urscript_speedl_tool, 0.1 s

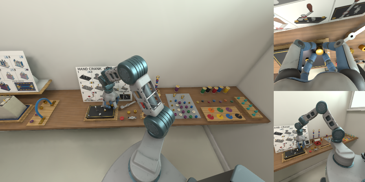R -191 688 533, 0 100 0, 60 0 -80, 37, tips 0 -28 158, 28 0 157, 0 28 157, -27 0 157. Base. Head -43 45. Camera 742, 0 71 71, 100 0 0

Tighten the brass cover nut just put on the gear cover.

speedl(in_tool([0.000, 0.000, 0.000, 0.00, 0.00, 0.00]), a=5)
rq_move(208)
set_thumb([0.000, 0.059, 0.000])
set_index([-0.055, 0.000, 0.002])
set_middle([0.000, -0.043, 0.004])
set_ring([0.047, 0.000, 0.002])
set_base([0.000, 0.000, 0.00])
set_head([0.00, 0.00])
